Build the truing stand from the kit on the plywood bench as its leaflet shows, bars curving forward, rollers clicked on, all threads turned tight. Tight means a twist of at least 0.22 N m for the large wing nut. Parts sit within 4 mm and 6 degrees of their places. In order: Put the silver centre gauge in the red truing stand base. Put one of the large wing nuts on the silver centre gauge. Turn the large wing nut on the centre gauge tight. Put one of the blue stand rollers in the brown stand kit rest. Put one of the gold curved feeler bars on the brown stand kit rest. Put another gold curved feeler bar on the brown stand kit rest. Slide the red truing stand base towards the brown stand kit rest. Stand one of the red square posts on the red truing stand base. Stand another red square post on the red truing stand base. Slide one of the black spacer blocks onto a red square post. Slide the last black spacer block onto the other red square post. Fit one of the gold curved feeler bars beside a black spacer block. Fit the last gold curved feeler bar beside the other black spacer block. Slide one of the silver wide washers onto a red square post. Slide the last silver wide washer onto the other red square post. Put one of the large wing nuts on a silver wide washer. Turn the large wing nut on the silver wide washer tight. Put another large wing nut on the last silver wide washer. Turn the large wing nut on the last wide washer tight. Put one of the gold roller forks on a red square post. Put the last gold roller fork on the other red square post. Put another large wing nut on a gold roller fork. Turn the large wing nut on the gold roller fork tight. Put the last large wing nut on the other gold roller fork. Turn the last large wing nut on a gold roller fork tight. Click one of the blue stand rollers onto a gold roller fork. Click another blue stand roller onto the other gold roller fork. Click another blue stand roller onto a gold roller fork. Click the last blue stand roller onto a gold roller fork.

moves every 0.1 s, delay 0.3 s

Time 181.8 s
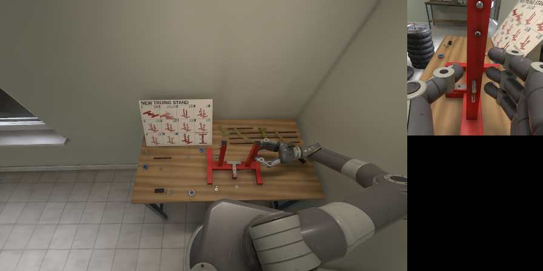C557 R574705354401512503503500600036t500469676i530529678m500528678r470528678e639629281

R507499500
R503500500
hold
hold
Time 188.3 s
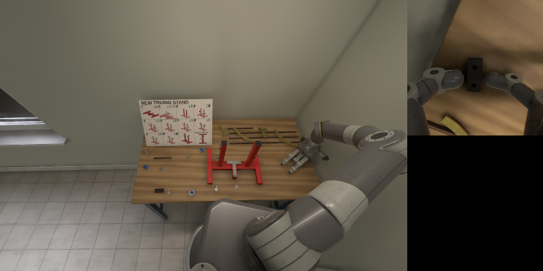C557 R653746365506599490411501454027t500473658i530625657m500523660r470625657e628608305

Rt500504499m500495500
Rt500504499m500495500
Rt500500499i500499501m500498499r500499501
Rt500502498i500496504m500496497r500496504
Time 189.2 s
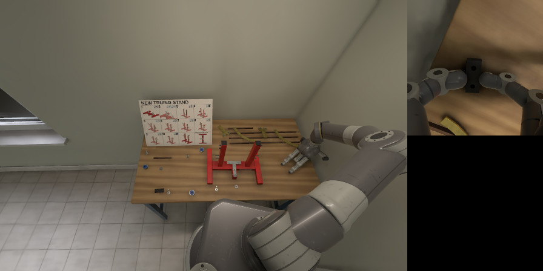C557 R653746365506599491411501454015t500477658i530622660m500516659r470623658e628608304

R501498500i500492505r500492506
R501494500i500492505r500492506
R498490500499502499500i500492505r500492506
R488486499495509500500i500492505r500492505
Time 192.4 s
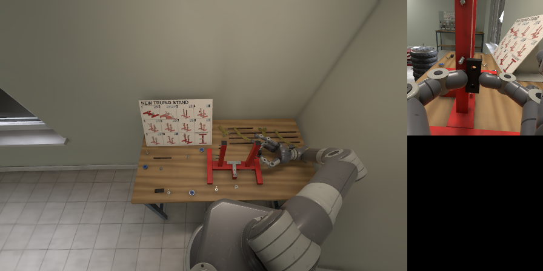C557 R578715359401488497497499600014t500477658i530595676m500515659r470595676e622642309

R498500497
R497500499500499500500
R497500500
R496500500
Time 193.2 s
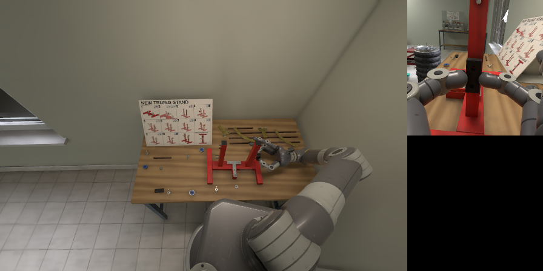C557 R576714354401489495495499600014t500477658i530595676m500515659r470595676e623639309

hold
hold
hold
R498500500
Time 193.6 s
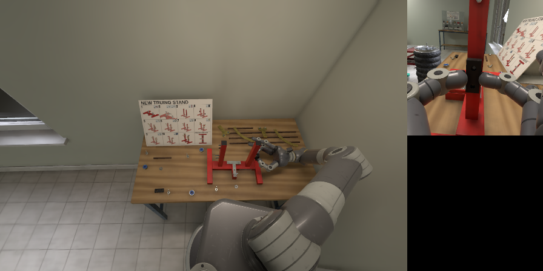C557 R574714354401489495495499600014t500477658i530595676m500515659r470595676e623638310

R495500500
R494500500
R494500500
R494500500
R495500500
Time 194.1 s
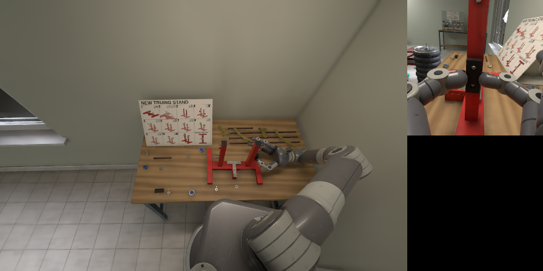C557 R573714354401489495495499600014t500477658i530595676m500515659r470595676e623638310

R497500500
hold
hold
Rt500503499m500497499
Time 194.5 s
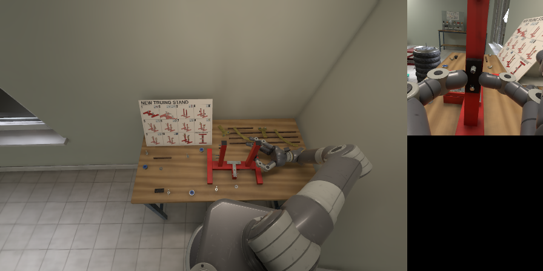C557 R571714355401489495495499600014t500477658i530595676m500515659r470595676e623637311

R500500500t500499500m500499500
Rt500498500m500501500
Rt500497500m500503500
R501500499t500496500m500504500
R504500499t500495500i500508496m500507500r500508496
R512500500t500498500i500517491r500519490
R518501501t500501500i500520488r500520488
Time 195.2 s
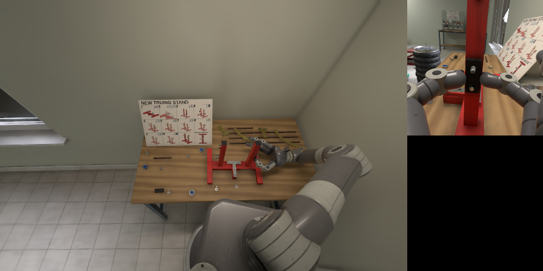C557 R571714355401489495495499600019t500475658i530595676m500517659r470595676e622637311

R519501501i500519487r500516489
R517501500r500510491
R511500500i500509493r500512490
R506500500r500510491
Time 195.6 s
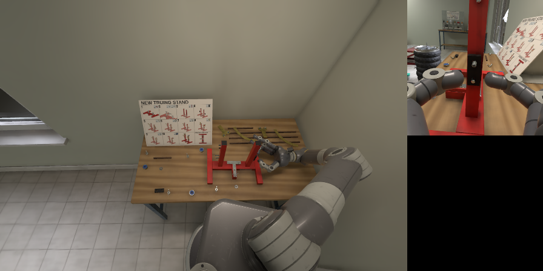C557 R577715354401489495495499600027t500473658i530612667m500523660r470614666e623639309

Ri500503497r500508493
Rr500503497
R500500500r500501499
Ri500504496
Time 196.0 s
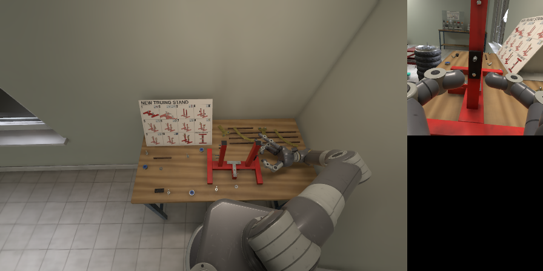C557 R581715354401489495495499600026t500474658i530623659m500524660r470623659e624642307

R500499502500499499500t500496500m500505501
R501491510500496492500t500492500m500508501
R499482521500492484500t500493500
R489472532500490480500m500504500
R477466538499491479500
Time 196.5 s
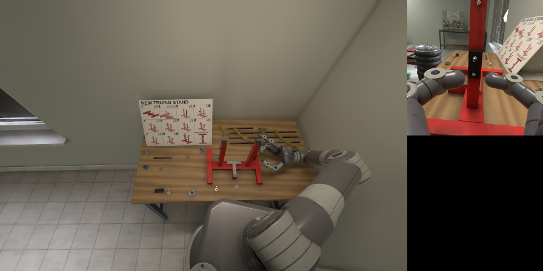C557 R581715355401489494495499600028t500473658i530622660m500525660r470625657e624642307

R468463539500492479500e462431535
R462463537501493479500
R457465534501495479500
R453468529501496479500
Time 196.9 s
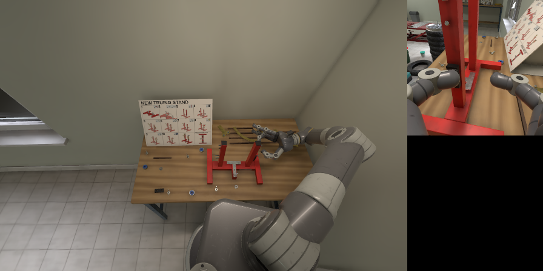C557 R577704367403516482482503598041t500467658i530622660m500531660r470625657e616620320

R447472523502496479500
R442477517503496478500
R439484508503498478500
R437490499504499478500
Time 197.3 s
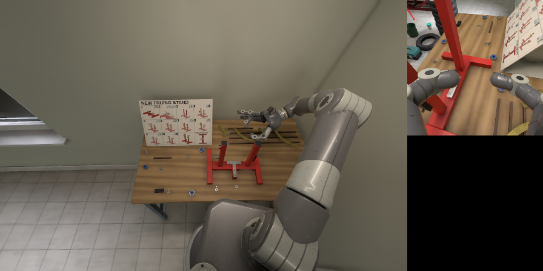C557 R559690382415545474475510596041t500467658i530622660m500531660r470625657e596592331

R438498490504499480500
R439504484505500482500
R442510478505500483500
R445514473505500485500
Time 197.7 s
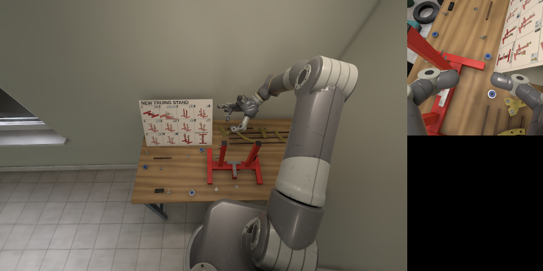C557 R532684386435571473476515596041t500467658i530622660m500531660r470625657e570569331

R448518469504501487500
R450520467504501488500
R452522466504501489500e452492485
R453524464504501490500
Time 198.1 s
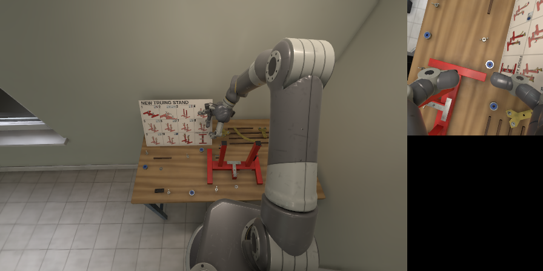C557 R507688377455587478480514597041t500467658i530622660m500531660r470625657e548557325

R455526463504501491500
R458527462504501491500
R459528462504501492500
R459528461505501492500
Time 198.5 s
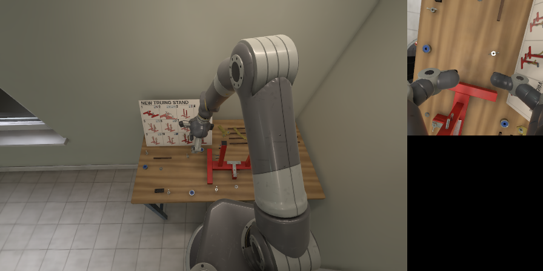C557 R486698362470594483484513598041t500467658i530622660m500531660r470625657e527553320

R461530460504501493500
R461530460504502493500
R463532461504502493500
R463532461505501494500
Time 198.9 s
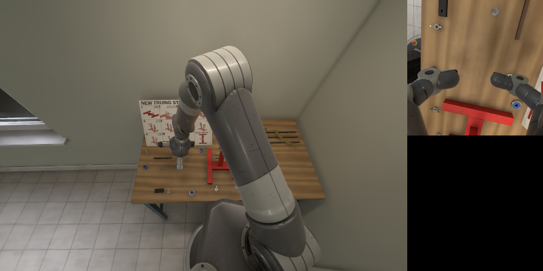C557 R467711346482598489487509599041t500467658i530622660m500531660r470625657e506557313

R468530464505501494500
R474526470504502494500
R483521480503502496500
R490515488503501497500
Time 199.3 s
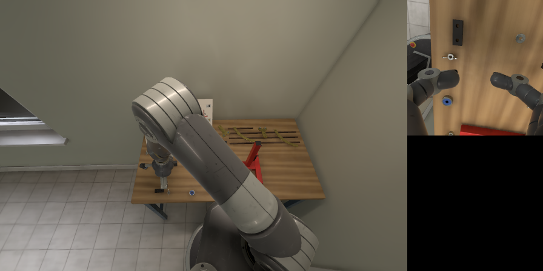C557 R451725329492600495491505599041t500467658i530622660m500531660r470625657e483566301

R496508495502501498500
hold
R500500500
hold
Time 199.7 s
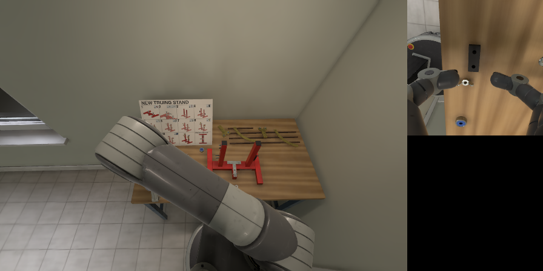C557 R443735319499600499494501600041t500467658i530622660m500531660r470625657e469575288

R500501500t500506500i500503497m500496500
R499510500t500508500m500495500
R498521500t500507500m500495500
R499523501m500495500
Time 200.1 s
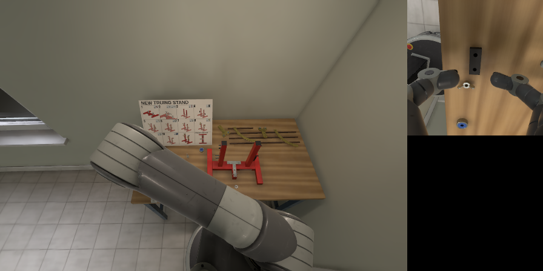C557 R442735319500600500494500600041t500467658i530622660m500531660r470625657e468576287

R499519501m500495500
R500512500t500502500m500495500
R501507499t500502500m500495500
R500503500t500503500m500495500
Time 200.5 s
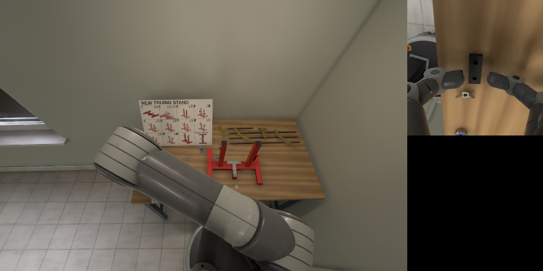C557 R442743319500600500494500600029t500474658i530621660m500526660r470625657e466582289

Rt500504500m500495500
Rt500504500m500495500
Rt500504500m500495500
Rt500500499m500498499r500499501
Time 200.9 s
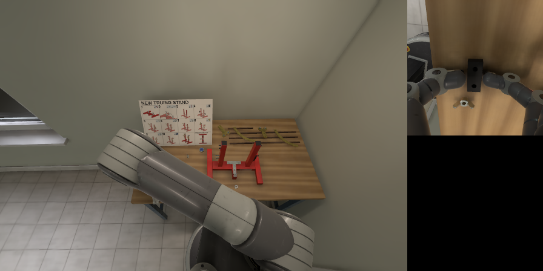C557 R441747319500600500494500600021t500476658i530621660m500520660r470625657e465586290

Rt500502498i500501499m500495497r500495504
Rt500503497i500496503m500492495r500493506
Rt500504497i500493505m500493496r500492506
Rt500505498i500493506m500492497r500492506
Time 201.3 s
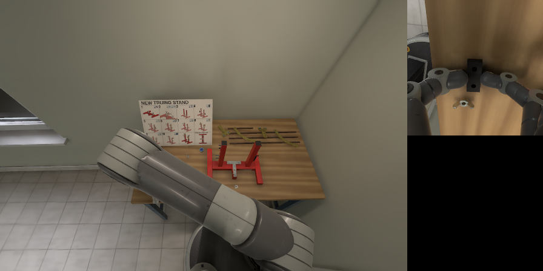C557 R441746319500600500494500600016t500477659i530621661m500517661r470624657e465586290

Ri500493505r500492506
Rt500505498r500492505
R500500499499500500500i500494504r500492505
R500499498i500492505r500492505
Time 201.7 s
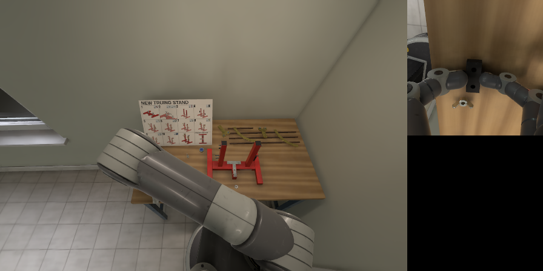C557 R441746320500600501494499600014t500478658i530615665m500516660r470615664e465585290

R500495498i500492505r500492505
R502491499i500492505r500492505
R509485505496502495500i500492504r500492505
R518479511494504490500i500494503r500491504
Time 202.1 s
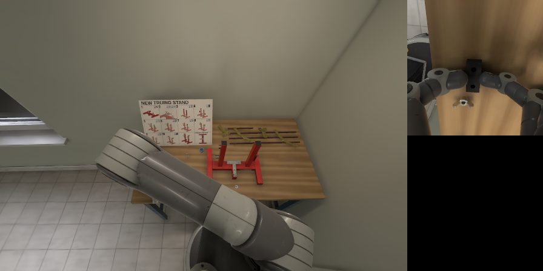C557 R441745319499600501494499600014t500478658i530610668m500516660r470610668e465585290

R530477519493504485500i500495503r500492504
R542478524493504481500i500494503r500494503e495507496
R547480526493504477500
R548481526493504473500i500498501
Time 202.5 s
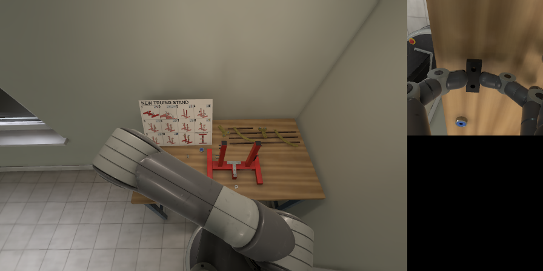C557 R447738322509599495498505600014t500478658i530601674m500516660r470598674e465582288

R548482525494502469500i500498500
R547483524496501466500
R548484523497500463500
R549484522498498460500
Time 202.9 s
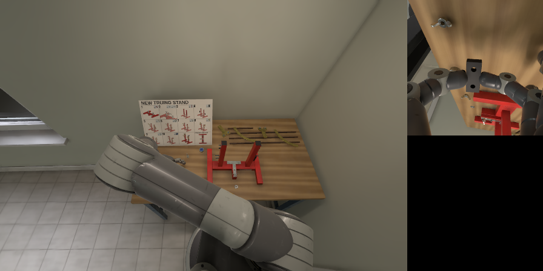C557 R468729333542589484508515599014t500478658i530596676m500516660r470595676e463587288

R550485521499496459500
R551485520501494460500
R548488517502493465500
R543491513503493472500e502551492
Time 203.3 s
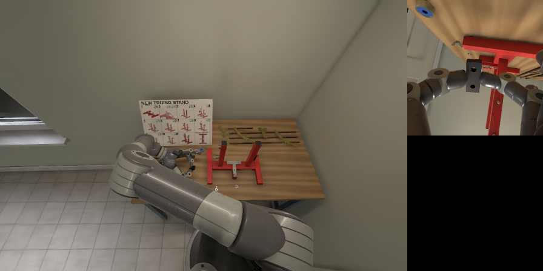C557 R490721342582554481515512598014t500478658i530594676m500516660r470594676e459609291

R534494508503494479500e502538490
R524496504502495485500e502527491
R514498502501496491500
R506500501
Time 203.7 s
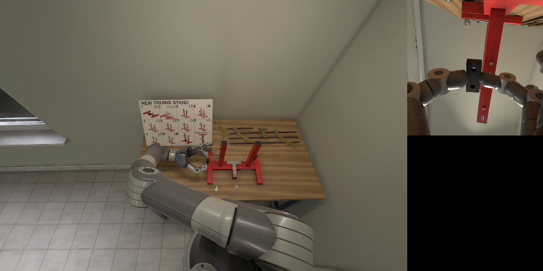C557 R510715349599512490510503599014t500478658i530594676m500516660r470594676e459634290

hold
hold
hold
R501500505
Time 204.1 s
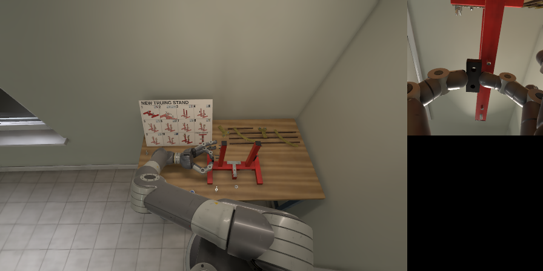C557 R515715350600501494506501600014t500478658i530594676m500516660r470594676e459642288

R502499510500500499500
R503499512
R502500510
R502500506
R502500502
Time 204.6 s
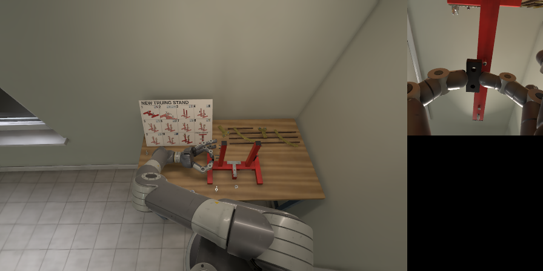C557 R516715352600501494506501600014t500478658i530594676m500516660r470594676e460643289

R503500501
R504500500
R504500500
R504500500
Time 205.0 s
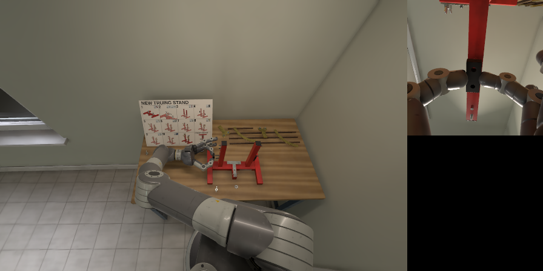C557 R516715355600500494506501600014t500478658i530594676m500516660r470594676e461644291

R504500500
R504500500
R503500500
hold
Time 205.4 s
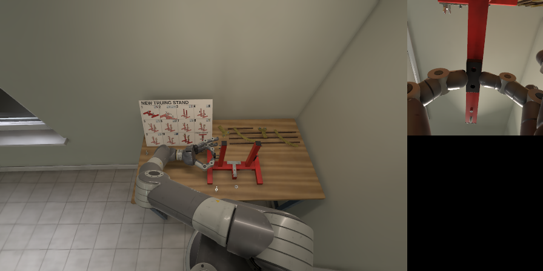C557 R518715355600500494506501600014t500478658i530594676m500516660r470594676e461644291

hold
hold
hold
hold
R502499500
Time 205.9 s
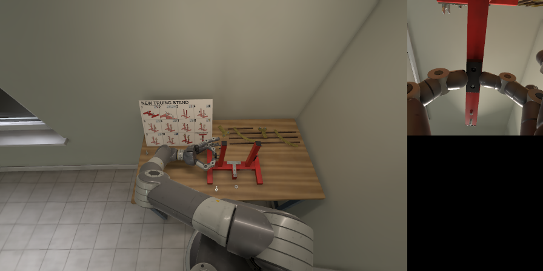C557 R519715355600500494506501600014t500478658i530594676m500516660r470594676e461644292

R505499500
R506500499
R506500499501500500500
R505500500
R505500500
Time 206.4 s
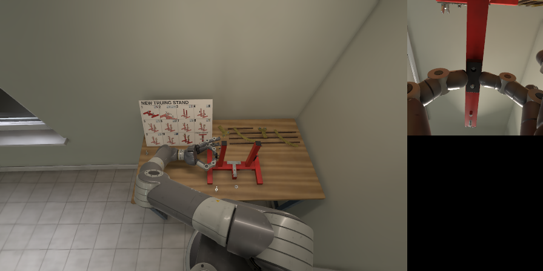C557 R521715355600500494506501600014t500478658i530594676m500516660r470594676e461643292

hold
hold
hold
hold
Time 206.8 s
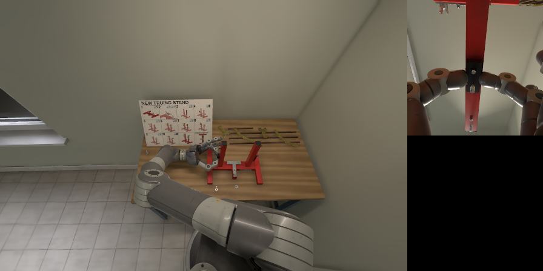C557 R523715355600500494506500600014t500478658i530594676m500516660r470594676e461643291

hold
Rm500493497
Rt500502499m500497499
Rt500499500m500500501
Rt500498500m500501500
Rt500497500m500503499
R499500500t500496500m500504499
R496500500t500495500i500510495m500507500r500510495
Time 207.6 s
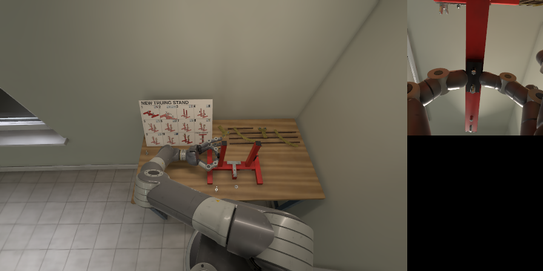C557 R523715355600500494506500600016t500477658i530594676m500516661r470594676e461643291

R489500500t500498500i500520489r500519490
R482500500r500523486
R480500501t500501500i500515490
R484500501i500512491r500509492
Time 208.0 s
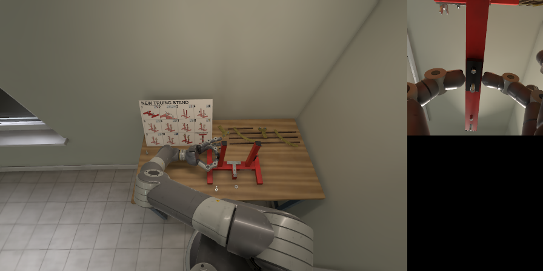C557 R522715355600500494506500600024t500473658i530596675m500521660r470596676e461643291

R490500500i500510493r500507494
R494500500r500506495
Ri500503497
Ri500501499
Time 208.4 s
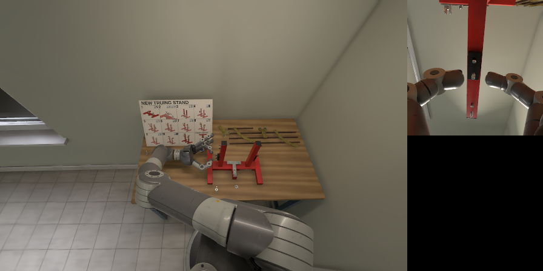C557 R514715355600500494506500600028t500473658i530618662m500524660r470618662e462644291

hold
hold
hold
R495493512505503508500t500496500m500504500
R494486525511506517500
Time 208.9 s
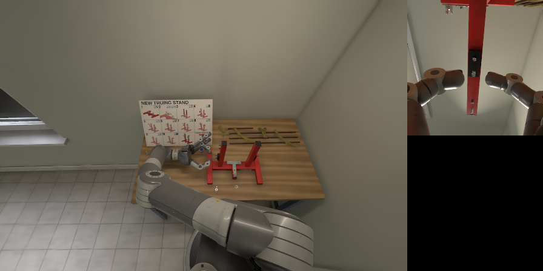C557 R512715355600500494506500600027t500473658i530624657m500524660r470625657e462645292

R509482538513508525500m500504500
R529482545513509529500
R543486545513510530500e521434537
R550493541511510530500e530437536
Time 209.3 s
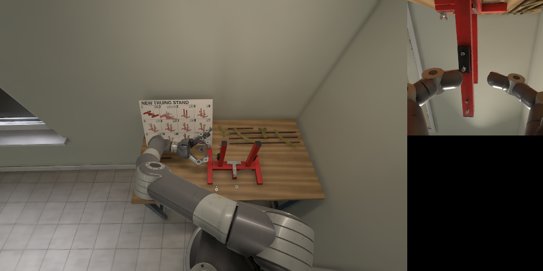C557 R511711363598518489512491599033t500470658i530624657m500527660r470624657e462638296

R554498535510508529500e537443537
R556501532510508527500
R559505527510508525500
R560506524509507523500
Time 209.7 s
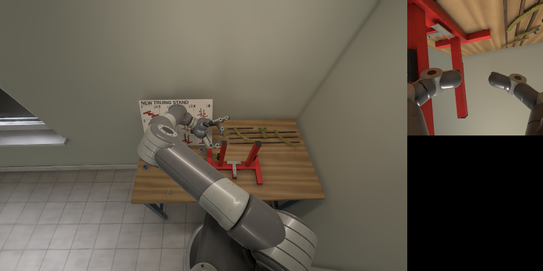C557 R530708381579559482533484593036t500470658i530624657m500529661r470624657e472611312

R560509521508506521500
R560510518508506519500
R559511515508506517500
R559512513507506515500
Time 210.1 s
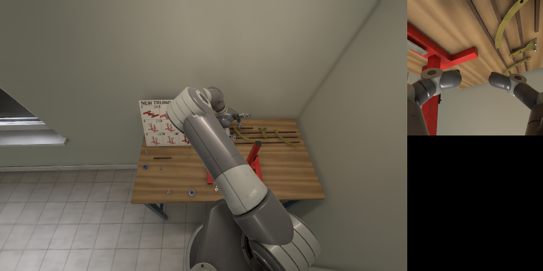C557 R555710393551585483549487586036t500470658i530624657m500529661r470624657e494592328

R560514511507506514500
R562515510507506513500
R562516507506506512500
R562517506506507512500
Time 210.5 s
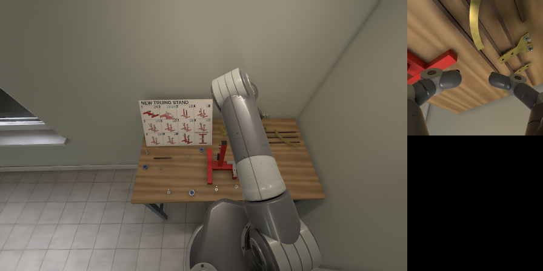C557 R581716399528595489560492579036t500470658i530624657m500529661r470624657e523586340

R562518504507507511500e567518501
R562519502507507510500
R555519499506508509500
R546518498506508508500
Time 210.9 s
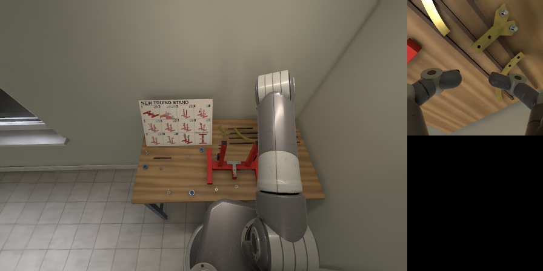C557 R607723403510599495570496572036t500470658i530624657m500529661r470624657e554590344

R531516499505507506500
R518513499504506504500
R506509499503504503500
R502504499
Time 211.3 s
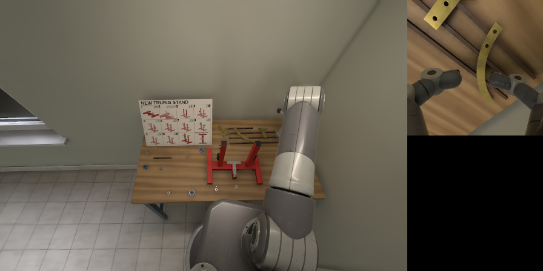C557 R630730403498600503578500563036t500470658i530624657m500529661r470624657e578600342

hold
hold
R499512501t500505500m500497500
R498523502t500507500m500494500
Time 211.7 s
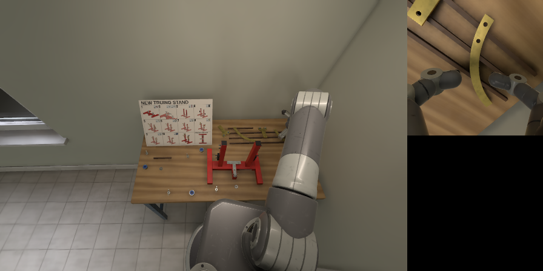C557 R633733403494600506581501559036t500470658i530624657m500529661r470624657e585604340

R498525501499501500500
R499518501m500494500
R499512500m500494500
R499507500t500502500m500494500
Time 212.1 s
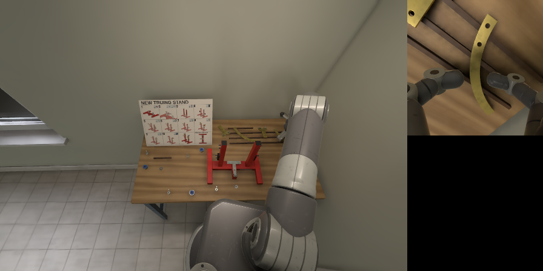C557 R632740403494600506581501559028t500474658i530624657m500525661r470624657e585608340

R500503501t500503500m500494500
Rt500504500m500494500
Rt500504500m500495500
Rt500504500m500494500
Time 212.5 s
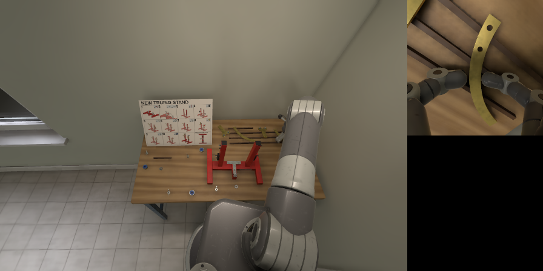C557 R632745403494600505581501558018t500477658i530624657m500518660r470624657e586614341

Rt500504499m500494499
Rt500501499m500498499
Rt500504497i500496504m500493495r500498502
Rt500506496i500493506m500489493r500494505
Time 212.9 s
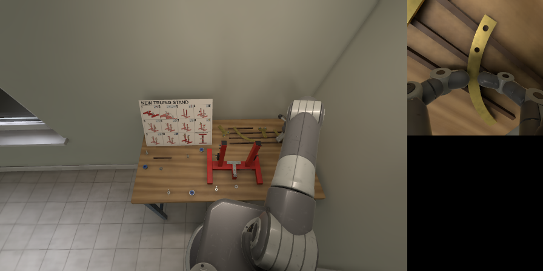C557 R632744403495600506581501558009t500480659i530624657m500513661r470624657e586614341

Rt500507495i500493506m500487492r500492507
Rt500509495i500492506m500486492r500492506
Ri500492506r500492506
R499499500i500492506r500492506
R499498500i500492505r500492506
